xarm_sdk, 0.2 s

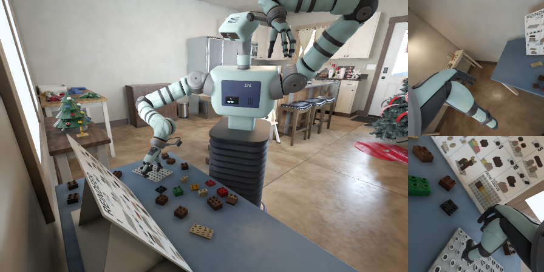R 492 -274 772, -1 0 -100, 97 -25 -1, 27, tips 13 12 91, 13 67 91, 5 37 62. L 331 151 1230, 0 0 -100, -82 -57 0, 81, tips 13 10 103, 18 -89 104, 3 -90 105. Base. Camera 1067 156 1194, -88 -32 -34, -34 94 0
right.set_servo_cartesian([492.2, -273.5, 772.2, -179.5, 0.1, 75.3])
right.set_gripper_position(283)
right.move_thumb(12.8, 12.3, 90.8)
right.move_index(13.2, 66.9, 91.5)
right.move_middle(5.3, 36.6, 62.4)
left.set_servo_cartesian([330.7, 150.9, 1229.8, 179.9, 0.0, -55.6])
left.set_gripper_position(850)
left.move_thumb(12.7, 10.3, 103.3)
left.move_index(17.8, -89.0, 104.3)
left.move_middle(3.4, -89.5, 105.2)
base.move(0.0, 0.0, 0.0)

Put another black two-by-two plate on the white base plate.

right.set_servo_cartesian([520.9, -231.3, 770.4, -179.9, 0.1, 74.7])
right.set_gripper_position(289)
right.move_thumb(13.3, 11.4, 91.3)
right.move_index(13.2, 67.0, 91.4)
right.move_middle(5.3, 36.7, 62.8)
left.set_servo_cartesian([330.4, 151.2, 1229.7, 179.8, -0.1, -55.6])
base.move(0.0, 0.1, 0.0)
